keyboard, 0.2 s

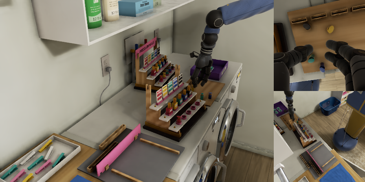R 316 635 1305, -14 99 7, 71 5 70, 27, tips 0 -26 177, 15 24 178, -15 24 178. Camera 720, -2 46 89, 100 4 0

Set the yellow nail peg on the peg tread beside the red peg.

> a6 f10 w29 e2 x1
